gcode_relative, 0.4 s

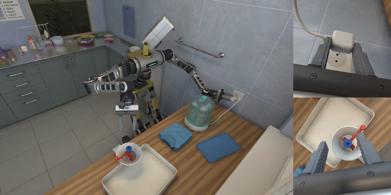R 488 -485 369, 41 -29 -87, -58 -81 0, 55. L 605 479 171, 89 47 0, -1 0 -100, 39. Base. Camera 946 -761 988, -59 51 -62, 63 77 3

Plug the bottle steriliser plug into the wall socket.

T2 G91 G1 X1.2 Y22.8 Z-1.0 A0.0 B0.0 C0.0 S29.1
